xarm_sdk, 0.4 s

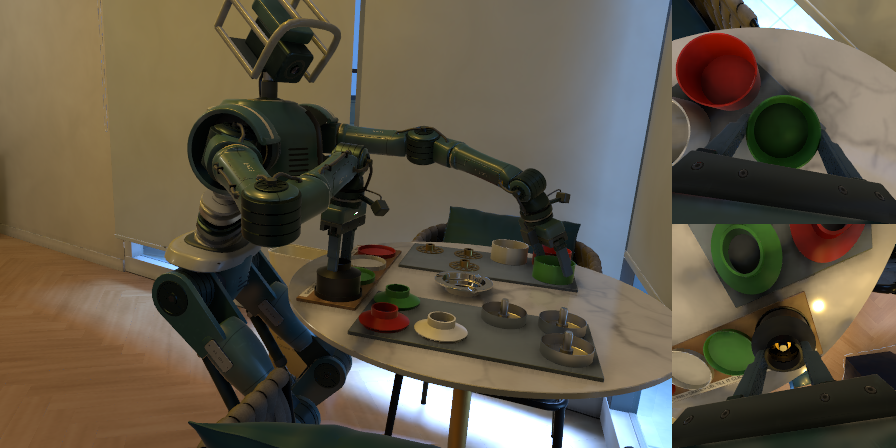R 264 -167 828, -6 1 -100, -18 -98 0, 46. L 700 131 794, 39 22 -89, 50 -87 0, 89. Base. Camera 556 -1164 1159, -28 93 -24, 95 30 4
right.set_servo_cartesian([264.4, -166.7, 828.0, -179.9, 3.7, -10.1])
right.set_gripper_position(357)
left.set_servo_cartesian([700.0, 130.7, 794.2, 179.7, -26.9, 30.1])
left.set_gripper_position(688)
base.move(0.0, 0.0, 0.0)

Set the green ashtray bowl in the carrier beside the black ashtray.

right.set_servo_cartesian([265.2, -167.4, 835.0, -180.0, 3.9, -10.0])
right.set_gripper_position(276)
left.set_servo_cartesian([700.5, 130.6, 794.2, 179.7, -27.0, 30.0])
left.set_gripper_position(643)
base.move(0.0, -0.1, 0.0)
